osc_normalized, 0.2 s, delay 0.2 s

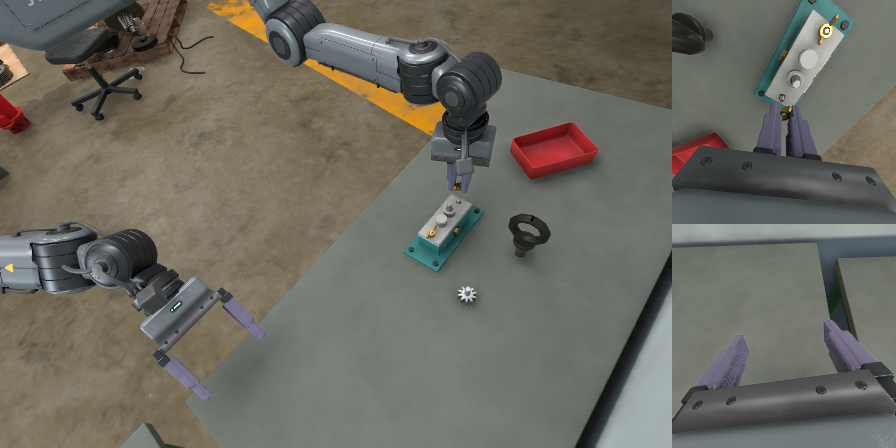R 524 -245 954, 78 0 -62, 10 -99 12, 94. L 597 243 909, 0 0 -100, -94 -35 0, 12. Base. Camera 818 -193 1456, -51 34 -79, 73 65 -20

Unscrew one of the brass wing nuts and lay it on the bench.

[0.000, 0.000, 0.000, 0.000, 0.000, 0.000, -1.00, -0.061, 0.037, -0.045, 0.005, -0.003, -0.659, 0.83, 0.000, 0.000, 0.000]
